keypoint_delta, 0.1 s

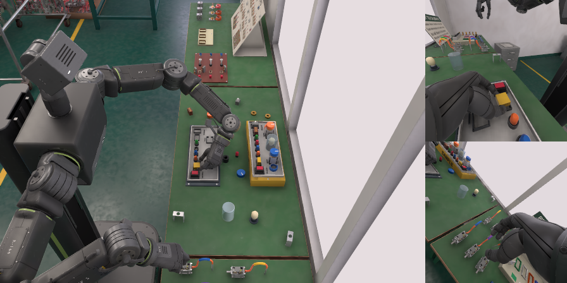R -102 900 397, 0 100 0, 97 0 24, 28, tips 12 19 104, 20 59 106, 5 60 105, -8 34 55, -18 33 50. L -44 1063 856, -65 76 -2, -4 0 100, 10, tips 13 -23 105, 13 -56 105, 5 -36 54, -8 -34 50, -18 -33 45. Base. Camera 1090, 0 74 68, 100 -1 0

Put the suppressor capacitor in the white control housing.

R500500500495500499504500501t500500500i500500500m500500500r500500500l500500500 L499479500503501489502501510t501488497i501512497m500499498r500499498l500499498 B500500500
